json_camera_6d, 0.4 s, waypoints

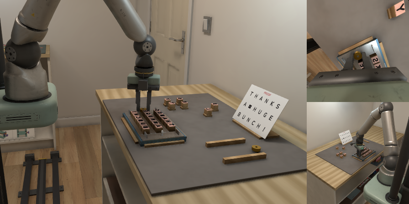R -36 21 1107, -3 95 31, 100 5 -5, 24. Base. Camera 411, 3 -95 -31
{"arm": {"position": [-0.036, 0.021, 1.107], "rotation": [0.065, -0.310, 0.949, 0.997, 0.052, -0.051], "gripper": 0.024}, "base": [0.000, 0.000, 0.000]}

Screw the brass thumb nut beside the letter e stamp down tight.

{"arm": {"position": [-0.036, 0.021, 1.107], "rotation": [0.295, -0.290, 0.911, 0.955, 0.122, -0.270], "gripper": 0.000}, "base": [0.000, 0.000, 0.000]}
